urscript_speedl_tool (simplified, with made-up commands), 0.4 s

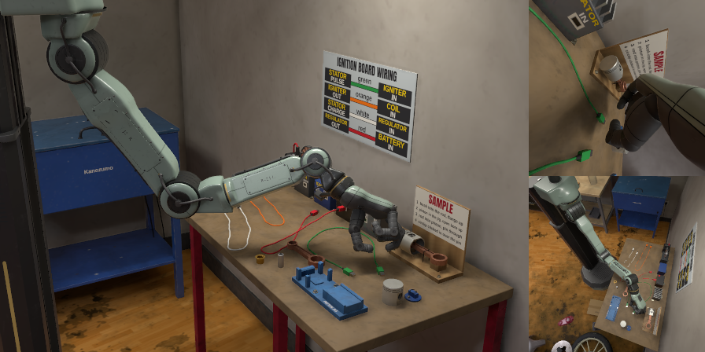R 272 685 1330, 11 80 -59, 99 -6 10, 15, tips 22 33 129, 23 80 131, 8 53 89, -13 48 80. Base. Camera 734, 0 35 94, 100 0 0

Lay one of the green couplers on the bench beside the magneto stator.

speedl(in_tool([0.029, -0.006, 0.080, -0.02, -0.30, -0.03]), a=5)
rq_move(222)
set_thumb([0.000, 0.000, 0.000])
set_index([0.000, 0.000, 0.000])
set_middle([0.000, 0.000, 0.000])
set_ring([0.000, 0.000, 0.000])
set_base([0.000, 0.000, 0.000])
